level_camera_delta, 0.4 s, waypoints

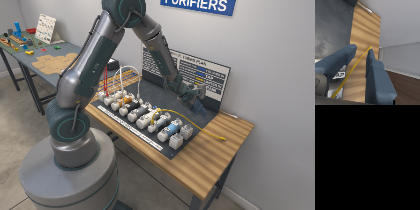R 253 573 762, 68 73 8, 56 -45 -70, 30. Base. Camera 727, 2 57 82, 100 -4 0

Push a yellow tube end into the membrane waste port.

R579545464524557504500 B500500500
